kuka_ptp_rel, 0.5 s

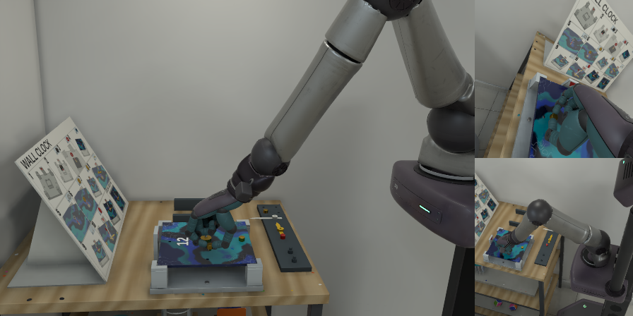R joints -27 48 -30 114 -18 -11 51, 550 -16 915, 0 0 -100, 94 -35 0, 3, tips 18 34 106, 18 58 108, 7 44 65, -10 42 58, -22 41 52. Torso joints 776. Base. Camera 599 789 1352, -12 -95 -28, -99 11 4

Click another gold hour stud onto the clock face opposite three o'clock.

PTP_REL {A1 -0.14, A2 0.86, A3 0.03, A4 -0.34, A5 0.57, A6 -0.36, A7 -0.04}
GRIP(0.0)
